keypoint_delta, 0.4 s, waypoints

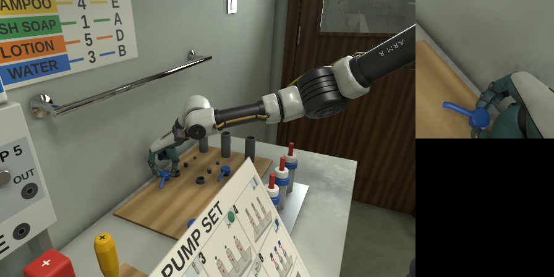R -141 465 749, 0 100 0, -97 0 23, 25, tips 15 25 124, 24 65 125, 6 65 125, -10 40 62, -21 40 56. Base. Camera 515, -1 43 90, 100 3 0

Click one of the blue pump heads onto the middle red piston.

R518473474486500512514500486t502521494i498489496m499490496r500501496l500500497 B500500500
